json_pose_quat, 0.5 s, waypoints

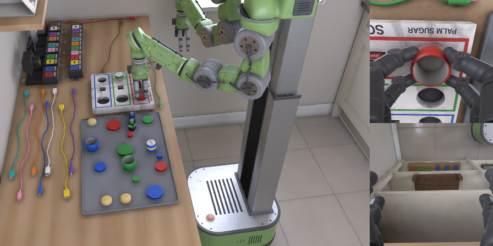R 188 -543 -4, 0 0 -100, 0 100 0, 126, tips 18 -74 147, 18 74 147, -18 74 147, -18 -74 147. L 447 -63 54, 0 0 -100, 0 100 0, 27, tips 19 21 146, 18 -22 146, -18 -24 146, -18 23 146. Base. Camera 545 1385 1157, -15 -74 -66, -98 17 3
{"right": {"position": [0.188, -0.543, -0.004], "rotation": [0.001, 0.000, -1.000, -0.001], "gripper": 0.126, "thumb": [0.018, -0.074, 0.147], "index": [0.018, 0.074, 0.147], "middle": [-0.018, 0.074, 0.147], "ring": [-0.018, -0.074, 0.147]}, "left": {"position": [0.447, -0.063, 0.054], "rotation": [0.002, 0.001, -1.000, 0.000], "gripper": 0.027, "thumb": [0.019, 0.021, 0.146], "index": [0.018, -0.022, 0.146], "middle": [-0.018, -0.024, 0.146], "ring": [-0.018, 0.023, 0.146]}, "base": [0.000, 0.000, 0.000]}

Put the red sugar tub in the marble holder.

{"right": {"rotation": [0.000, 0.000, -1.000, 0.000]}, "left": {"position": [0.449, -0.062, 0.045], "gripper": 0.012, "thumb": [0.018, 0.010, 0.142], "index": [0.018, -0.006, 0.140], "middle": [-0.018, -0.008, 0.141], "ring": [-0.018, 0.007, 0.141]}}
